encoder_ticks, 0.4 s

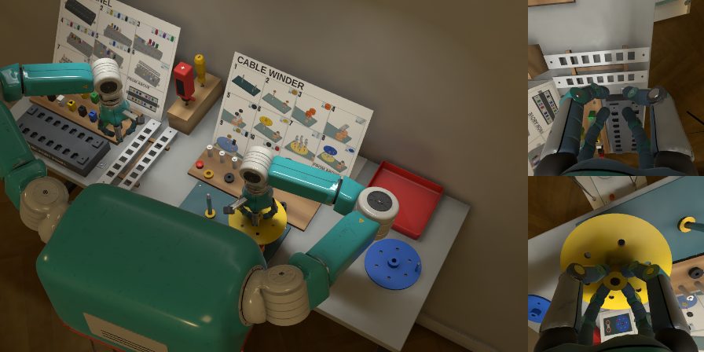R joints 72 38 -66 121 81 -96 78, 339 -99 130, -1 -1 -100, 96 28 -1, 22, tips 0 -18 122, 17 0 122, 0 18 122, -19 0 122. L joints 88 80 -86 116 -80 78 -95, 409 325 185, -1 0 -100, -84 -54 1, 28, tips 0 21 123, 21 0 123, 0 -21 123, -21 0 123. Torso joints 448. Base. Camera -544 -460 1675, 53 21 -82, 37 -93 1
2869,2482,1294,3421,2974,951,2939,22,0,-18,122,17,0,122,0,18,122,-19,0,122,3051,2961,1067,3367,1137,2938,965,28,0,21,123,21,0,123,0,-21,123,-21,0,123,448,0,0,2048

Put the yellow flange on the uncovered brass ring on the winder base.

2955,2300,1292,3239,2984,936,2955,8,0,-8,118,3,0,114,0,2,114,-3,0,114,3051,2961,1067,3367,1137,2938,965,28,0,20,123,21,0,123,0,-21,123,-21,0,123,448,0,0,2048
